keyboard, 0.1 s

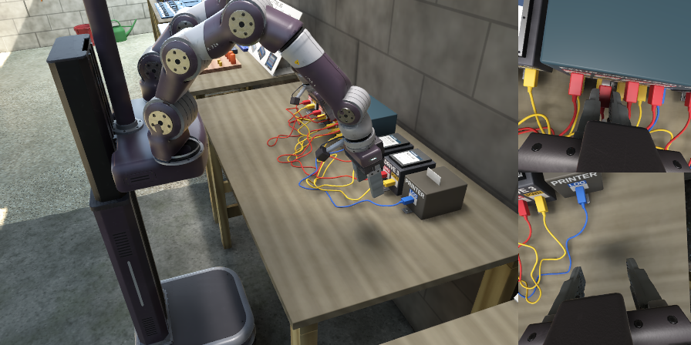R 230 580 809, 27 96 9, 30 1 -96, 60. L 211 627 1287, 46 89 6, 26 -7 -96, 16. Base. Camera 732, -3 55 83, 100 6 0

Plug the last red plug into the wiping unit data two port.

L> d3 w1 x16
